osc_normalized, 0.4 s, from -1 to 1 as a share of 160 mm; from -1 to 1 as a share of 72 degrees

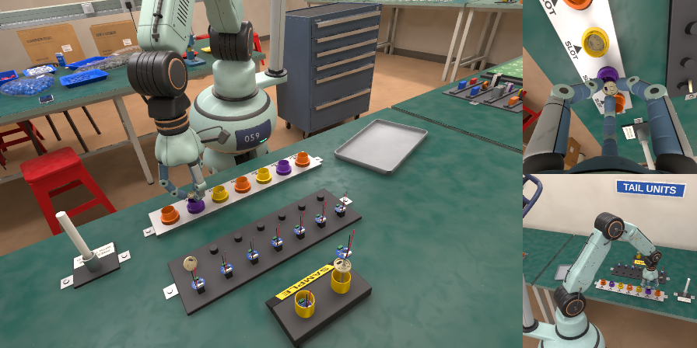R 339 -333 63, 1 -1 -100, 66 -75 2, 21, tips 0 -18 147, 16 9 147, -16 9 146. Base. Camera 853 -441 439, -72 40 -57, 54 84 -9

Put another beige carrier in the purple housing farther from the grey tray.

[-0.015, 0.009, 0.001, 0.002, -0.001, 0.012, 0.92, 0.000, 0.000, 0.000, 0.000, 0.000, 0.000, 0.000, 0.000, 0.000, 0.000, 0.000, 0.000]
